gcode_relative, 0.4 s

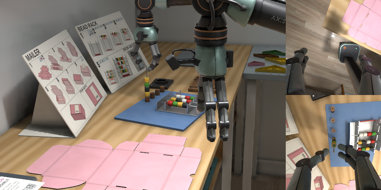R 447 -466 147, 0 -1 -100, -84 54 -1, 22, tips 0 -20 146, 12 19 147, -12 19 147. L 396 363 261, 0 0 -100, 0 -100 0, 126, tips 0 75 145, 12 -74 147, -12 -74 147. Base. Camera 586 1206 599, -7 -95 -32, -100 8 -2

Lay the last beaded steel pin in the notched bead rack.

T1 G91 G1 X-12.4 Y7.2 Z27.2 A-16.6 B-1.5 C-2.0 S24.3
T2 G91 G1 X-0.1 Y-0.4 Z0.2
